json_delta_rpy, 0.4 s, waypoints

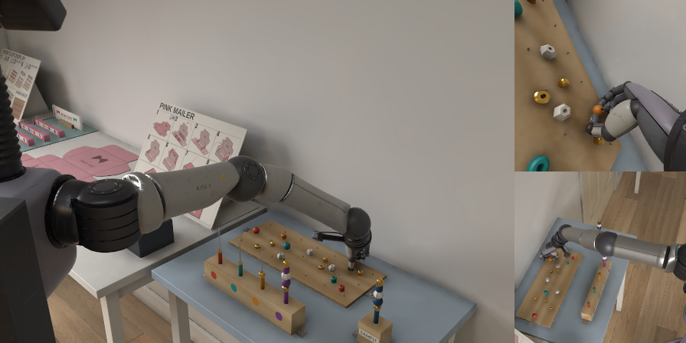R 503 -570 1, 0 0 -100, 98 -22 0, 8, tips 14 23 91, 15 51 92, 5 37 62, -8 34 55. Base. Camera -625 -527 764, 90 16 -41, 17 -99 -1

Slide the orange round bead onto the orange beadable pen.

{"arm": {"position": {"x": 0.2, "y": 0.4, "z": 2.4}, "grip": 0.09, "thumb": {"thumb_x": -0.2, "thumb_y": -0.3, "thumb_z": -1.1}, "index": {"index_x": 0.0, "index_y": -1.0, "index_z": -0.5}, "middle": {"middle_x": 0.0, "middle_y": 0.0, "middle_z": -1.5}, "ring": {"ring_x": 0.0, "ring_y": 0.0, "ring_z": -1.5}}}
